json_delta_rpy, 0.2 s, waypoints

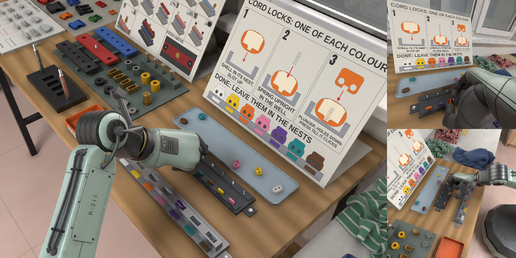R 664 74 45, 38 22 -90, 49 -87 0, 6, tips 23 37 129, 24 73 131, 8 52 84, -14 49 74. Base. Camera 162 -255 713, 62 36 -70, 49 -87 -1

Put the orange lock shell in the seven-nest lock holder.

{"arm": {"position": {"x": -18.5, "y": 6.3, "z": 1.2}, "rotation": {"roll": 3.9, "pitch": -7.0, "yaw": -13.3}, "grip": 0.03, "thumb": {"thumb_x": 0.2, "thumb_y": 1.9, "thumb_z": -0.9}, "index": {"index_x": 0.1, "index_y": -1.8, "index_z": -0.7}, "middle": {"middle_x": -0.1, "middle_y": 0.0, "middle_z": 0.4}, "ring": {"ring_x": 0.5, "ring_y": -0.4, "ring_z": 0.3}}, "base": {"forward": -0.1, "left": 0.0, "turn_left": 0.0}}
